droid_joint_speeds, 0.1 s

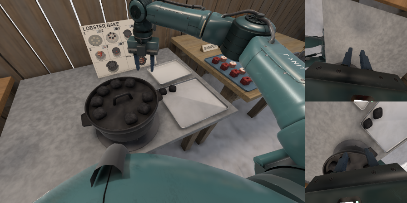R joints 94 18 -88 65 92 -95 71, 568 -104 210, 0 -1 -100, -40 -91 1, 51. L joints 115 75 -111 107 -83 90 -49, 413 388 208, 1 0 -100, 98 18 1, 24. Torso joints 320. Base. Camera 105 -19 525, 64 -16 -75, -25 -97 0

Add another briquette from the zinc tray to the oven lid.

[-0.05, 0.42, 0.06, -0.02, -0.08, -0.01, -0.48, 0.54, 0.00, 0.00, 0.00, 0.00, 0.00, 0.00, 0.00, 0.78, 0.000, 0.000, 0.000, 0.00]
